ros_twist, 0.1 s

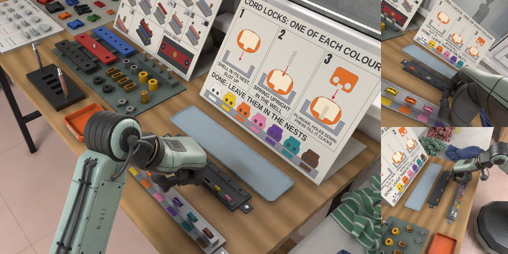R 588 22 57, 1 0 -100, 88 -47 0, 0, tips 23 47 129, 26 64 131, 8 54 77, -13 52 68. Base. Camera 162 -255 713, 62 36 -70, 49 -87 -1

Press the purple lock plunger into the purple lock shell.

twist: {linear: {x: -0.063, y: -0.036, z: -0.020}, angular: {x: 0.00, y: 0.00, z: 0.00}}
gripper: {position: 0.000}
thumb: {thumb_x: 0.000, thumb_y: 0.000, thumb_z: 0.000}
index: {index_x: 0.000, index_y: 0.000, index_z: 0.000}
middle: {middle_x: 0.000, middle_y: 0.000, middle_z: 0.000}
ring: {ring_x: 0.000, ring_y: 0.000, ring_z: 0.000}
cmd_vel: {linear: {x: 0.000, y: 0.000}, angular: {z: 0.00}}
